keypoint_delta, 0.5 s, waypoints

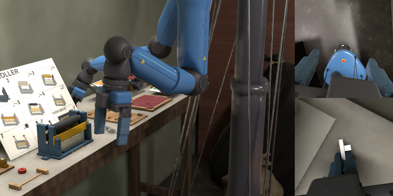R -345 605 1918, -46 88 -9, -20 0 98, 8. L -100 429 1161, -11 99 -8, -62 0 79, 94. Camera 624, 0 27 96, 100 0 0

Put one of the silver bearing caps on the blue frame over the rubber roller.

R508472493500502512505502497 L500500500
